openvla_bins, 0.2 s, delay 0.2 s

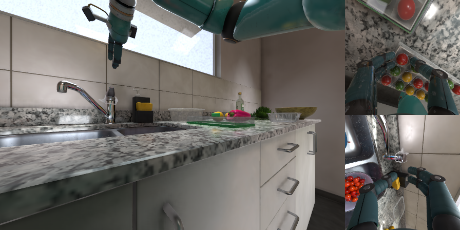R -207 -194 411, -48 50 72, -27 -87 42, 22, tips 0 -20 145, 12 19 147, -12 19 146. L -554 10 -84, 0 100 0, 46 0 89, 31, tips 0 24 146, 12 -23 147, -12 -23 146. Base. Head -34 0. Camera 214, 0 -100 0

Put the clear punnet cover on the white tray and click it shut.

150 135 133 112 149 131 52 128 128 128 128 128 128 128 128 128 128 107 128 128 128 128 62 128 128 128 128 128 128 128 128 128 128 128 128 128 128
